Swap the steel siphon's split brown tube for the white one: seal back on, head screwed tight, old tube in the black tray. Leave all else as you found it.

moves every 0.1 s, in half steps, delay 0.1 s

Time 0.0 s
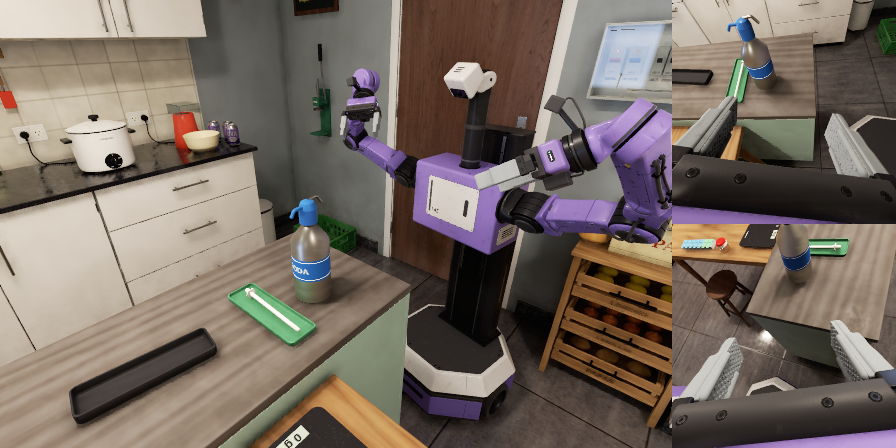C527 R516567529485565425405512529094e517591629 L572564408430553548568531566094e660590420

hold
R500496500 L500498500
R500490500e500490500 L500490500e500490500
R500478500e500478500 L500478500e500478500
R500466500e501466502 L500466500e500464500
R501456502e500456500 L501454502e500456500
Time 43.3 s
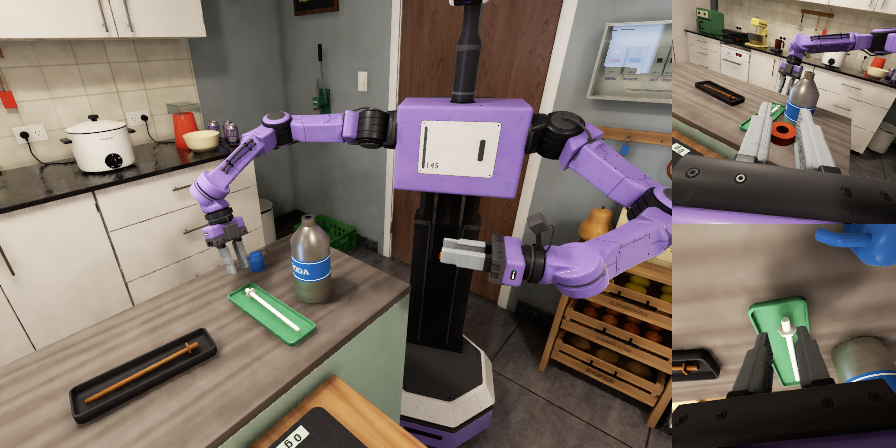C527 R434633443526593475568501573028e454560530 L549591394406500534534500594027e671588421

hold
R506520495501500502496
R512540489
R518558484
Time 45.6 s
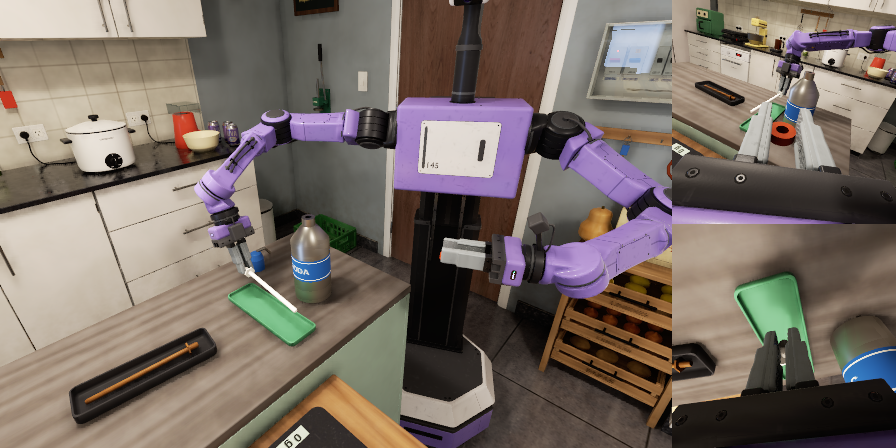C527 R442625438528594480576491565011e453557526 L549591394406500534534500594027e671588421

R577392475549554471500
R578396474550556469500
R578396474550556469500
R578394474549556471500
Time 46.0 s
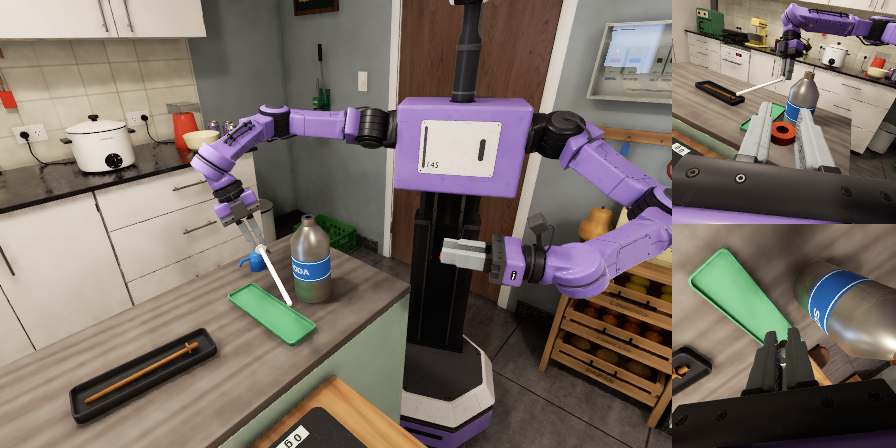C527 R454608434538592494587466536011e454551518 L549591394406500534534500594027e671588421

R580394473549556471500
R580394473549556471500
R580394470549556471500e520452456
R579392468547556469500
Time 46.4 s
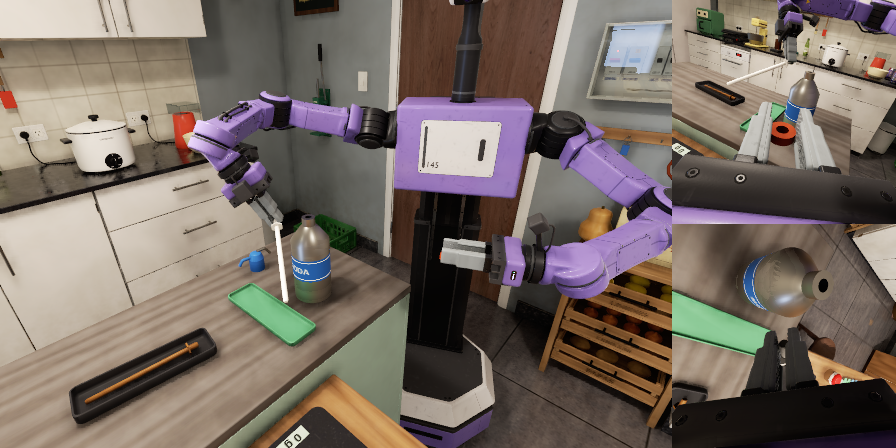C527 R469588429555583505583446487011e457539507 L549591394406500534534500594027e671588421

R579392468547556469500
R579392468547558469500
R579392468549558471500
R577394467547556469500
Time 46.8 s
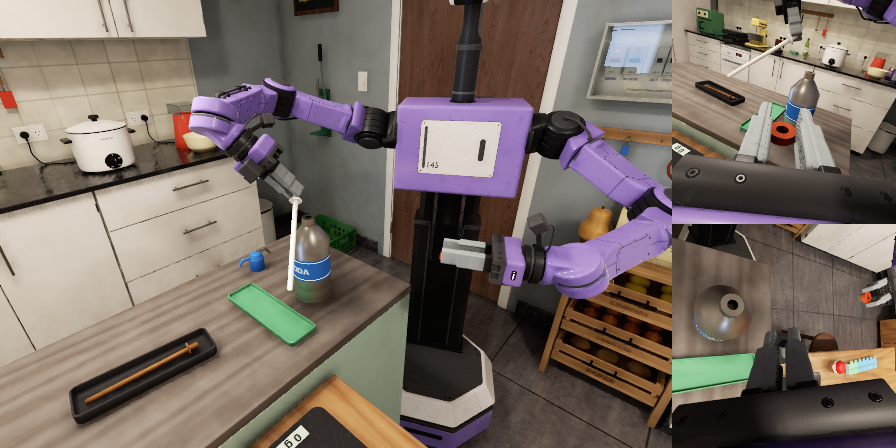C527 R481571424569572506565442450011e460533503 L549591394406500534534499594027e671588421

R576394465547556469500e516470491
R576398463547556469500
R576402463549556471500
R578412461546556470500
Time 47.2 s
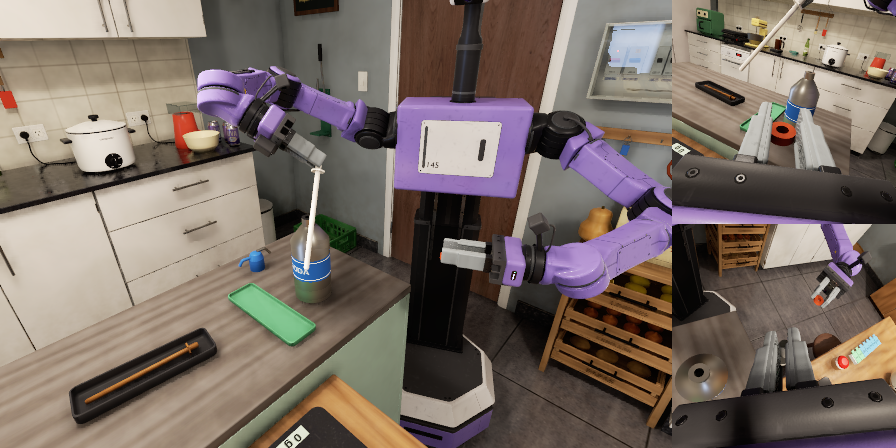C527 R494553418581558499532453417011e463527501 L549591394406500534534500594027e671588421

R580426461546558470500
R584448459544556472500
R582470457544554472500
R572488461538546477500
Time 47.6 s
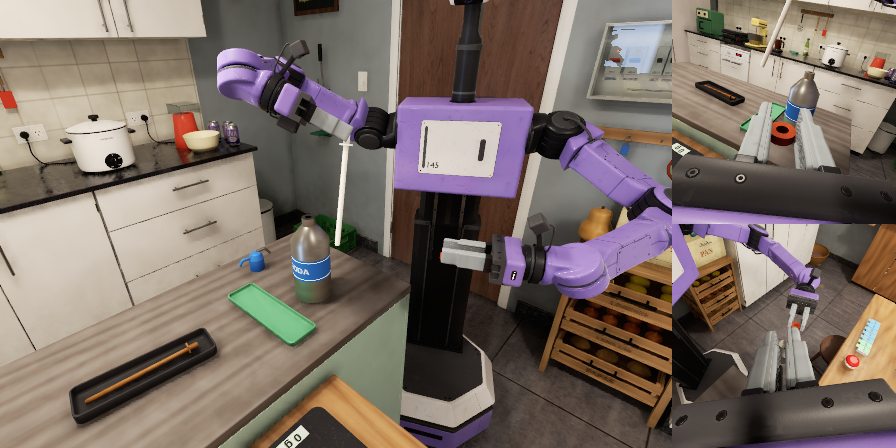C527 R509539411588546485495477403011e466522503 L549591394406500534534500594027e671588421

R557500468530538482500
R535502482518524490500
hold
hold
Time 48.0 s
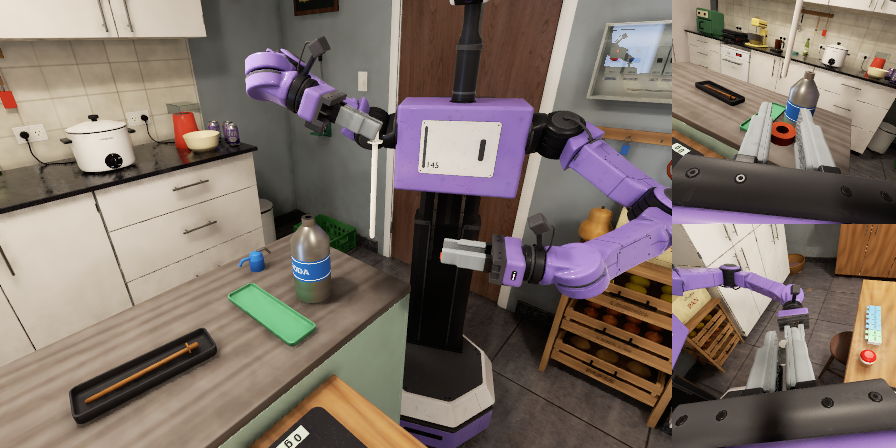C527 R520537405587539472469500405011e468518505 L549591394406500534534500594027e671588421

hold
R499502498
B500500499
B500500491
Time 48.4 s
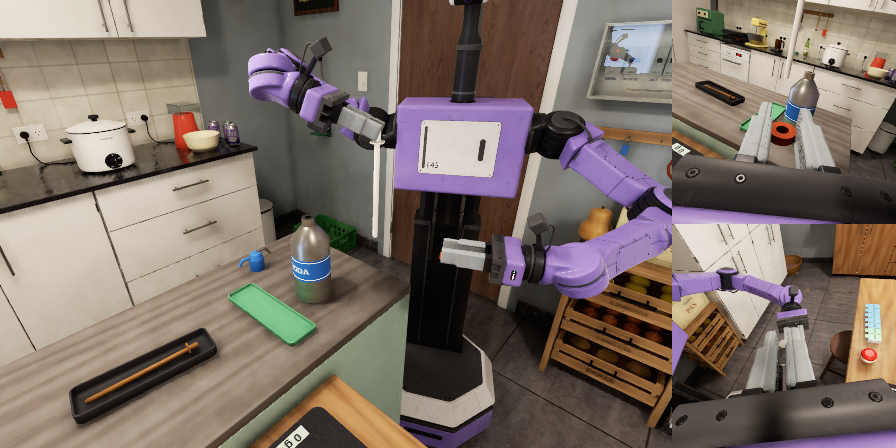C527 R520537405587539471468500405011e468518505 L549591394406500534534500594027e671588421

B500500476
L497500503 B500500458
R494500505 B500500444
B500500434
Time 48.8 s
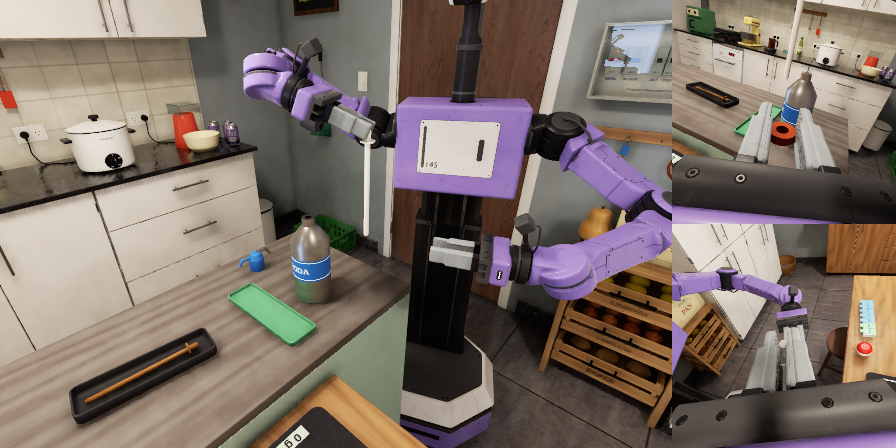C527 R514538409585540466463500407011e467518512 L542591396408499539539499592027e665588417

L497500503 B500500429
B500500430
B500500435
B500500446
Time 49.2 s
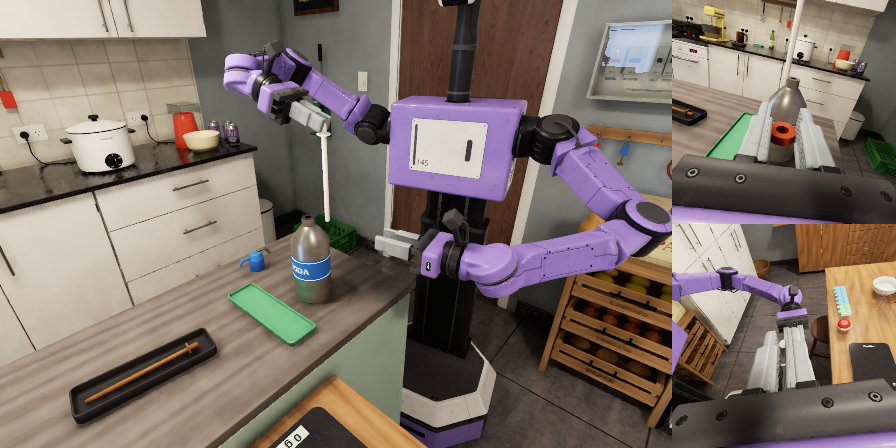C527 R493538427577539450445500416011e469518536 L518591409418500557557499582027e644588404

B500500459
B500500477
R505500496 L503498497
L505500496
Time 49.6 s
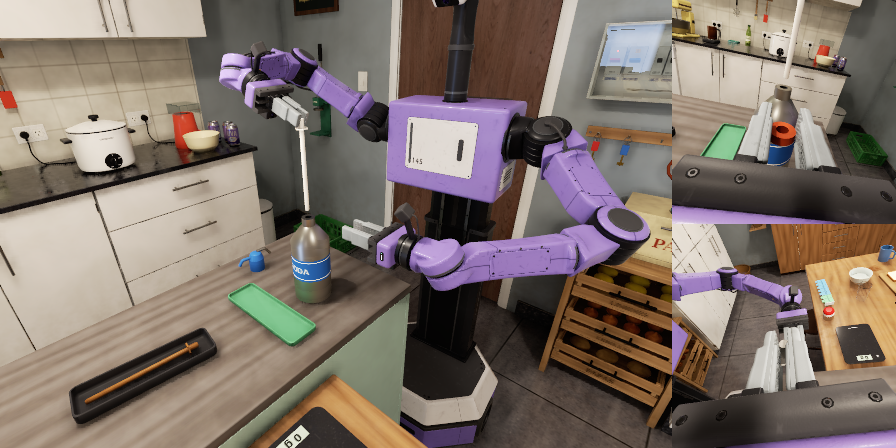C527 R482538440570539440435500424011e472518551 L505591419425500566566500575027e629588398

hold
L502500499
hold
hold
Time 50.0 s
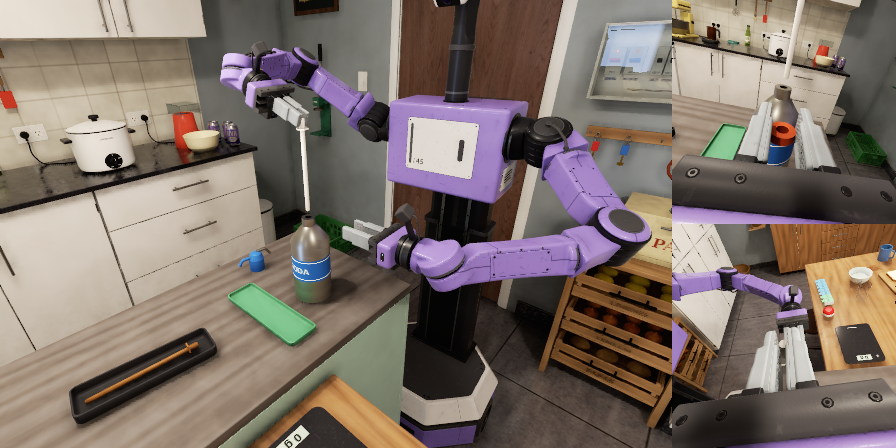C527 R483538439570539441435500424011e472518551 L506591418425500566566499575027e629588398

hold
hold
R503512497
R502524496
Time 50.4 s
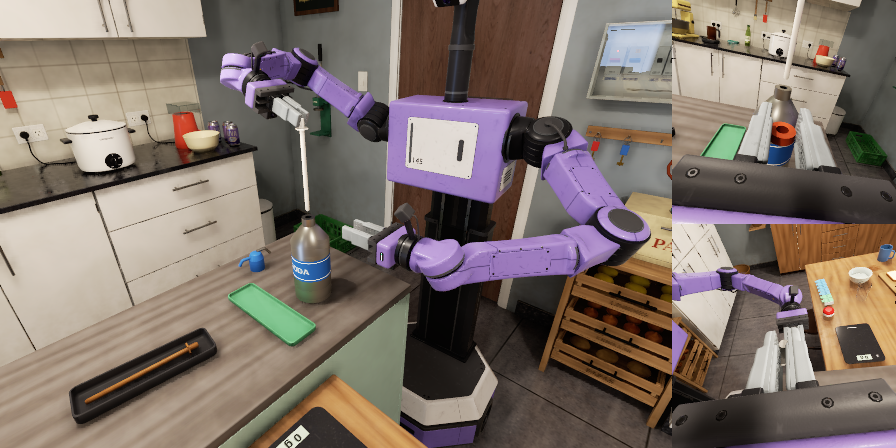C527 R483538439570539441435500424011e472518551 L506591418425500566566500575027e629588398

R500538497
R499544498
R500558500
R500576500
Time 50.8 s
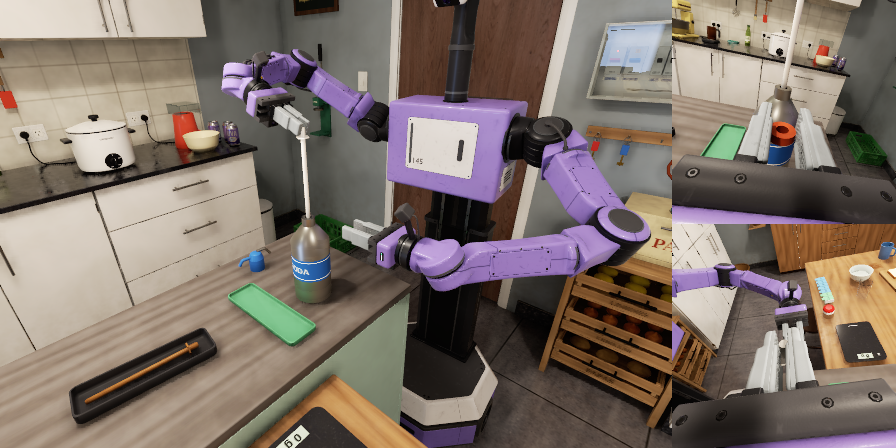C527 R483543439570539441436500424011e471519551 L506591418425500566566500575027e629588398

R501600502
R498616501
R498628501
R498630501
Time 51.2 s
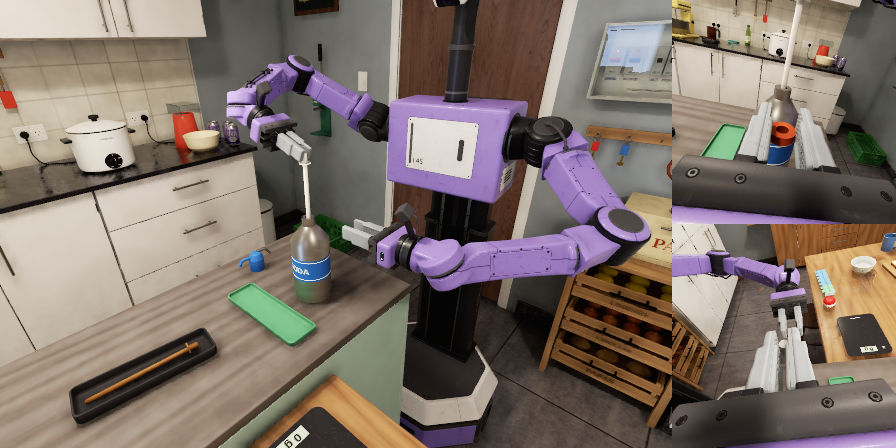C527 R483559439570539441436500424011e468524550 L506591418425500566566500575027e629588398

R501622502
R501610502
R501588502
R500566503
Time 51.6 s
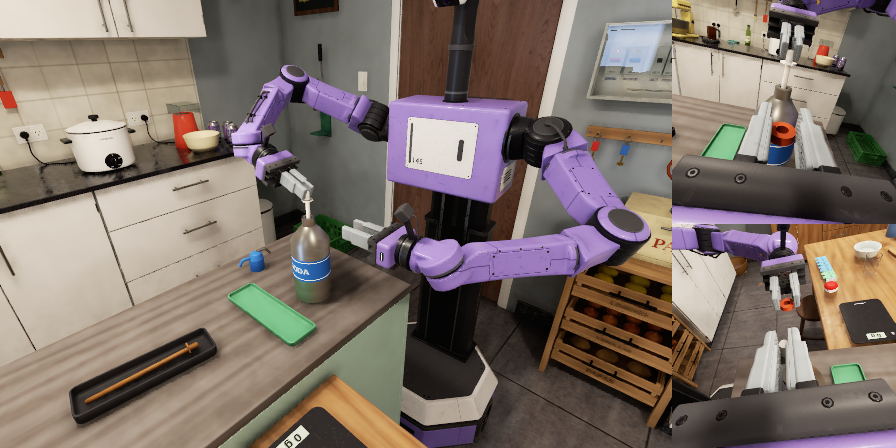C527 R483581439570539441436500424011e465530547 L506591418425500566566500575027e629588398

R500538500
R500518500500500500521
R500504500
hold
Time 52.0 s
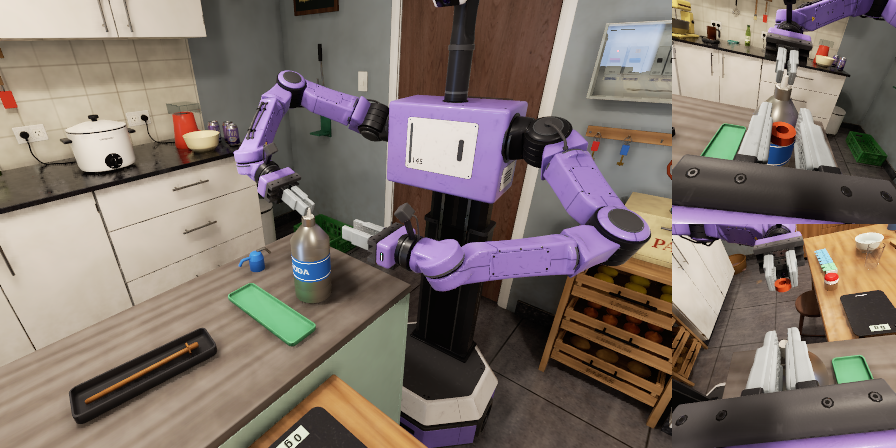C527 R483589439570539441435500424023e463533546 L506591418425500566566500575027e629588398

hold
hold
hold
R480488517
R458478537500498503505e501504534
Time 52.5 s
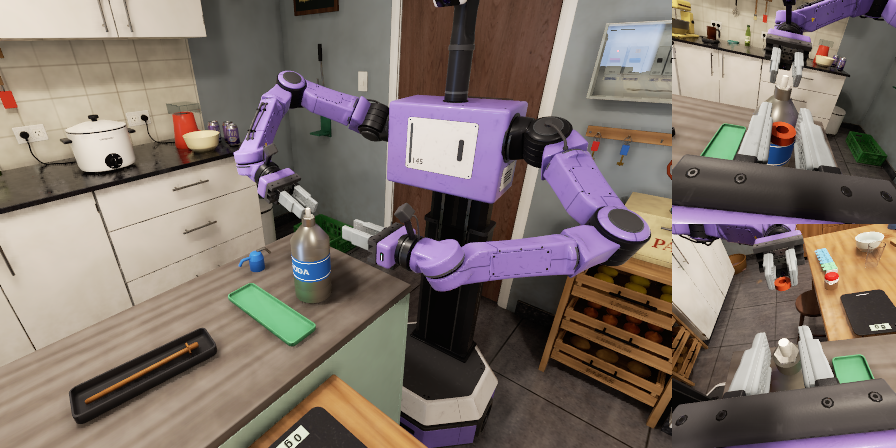C527 R483590439570539441435500424032e463534546 L506591418425500566566500575027e629588398

R432480556501490513500
R423496567501478526506
R425522566502464538500
R432542556504452550505
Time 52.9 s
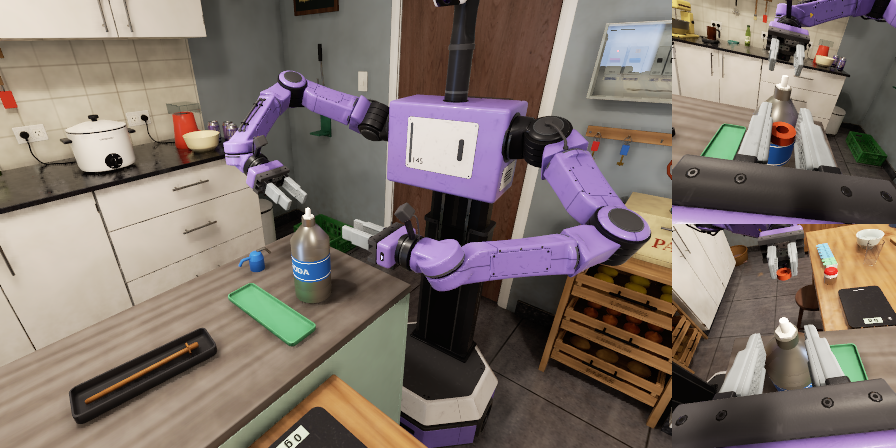C527 R472587449571545446441494419043e464533551 L506591418425500566566500575027e629588398

R440558547503446556500
R442562543503444558505 L498498501
R443564544503444558500 L485488516
R442564546505444560505 L467476532
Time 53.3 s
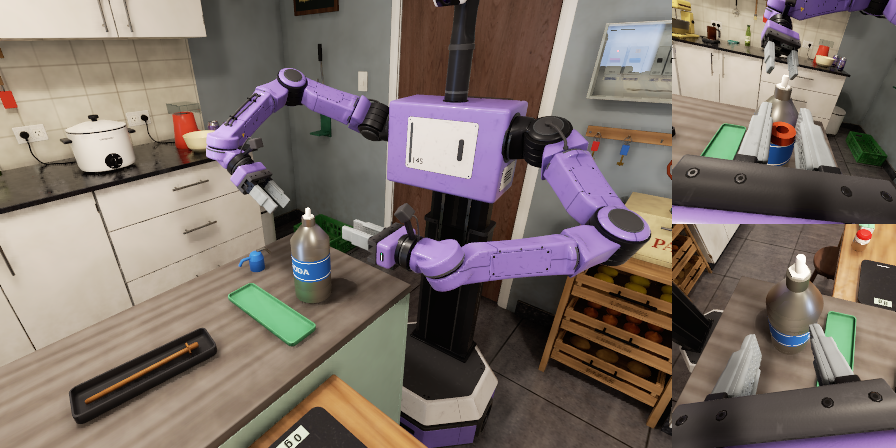C527 R461597457565569468473481405053e464531543 L506591418425500566566499575027e629588398

R440566544503444561500e504492478 L449464548
R439568543503444561503 L437458558
R441570539502444560500 L428456566
R441574536503444558500 L425458569
